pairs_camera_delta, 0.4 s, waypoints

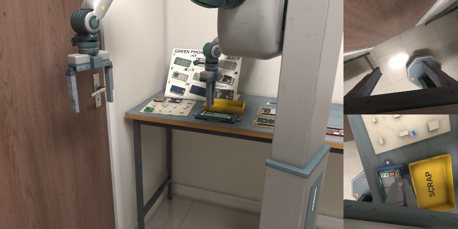R 190 -56 1553, 0 94 35, 65 -26 71, 13. L -259 -37 1040, 1 94 34, 63 -26 73, 128. Base. Camera 534, 0 -94 -34

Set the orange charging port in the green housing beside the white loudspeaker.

R: position x=+81 y=+38 z=-58 rotation rx=-0.2 ry=-17.1 rz=-6.2 grip=-3 | L: position x=-1 y=+0 z=+0 rotation rx=+0.1 ry=+0.0 rz=+0.0 | base forward=+0 left=+0 turn_left=+0.0
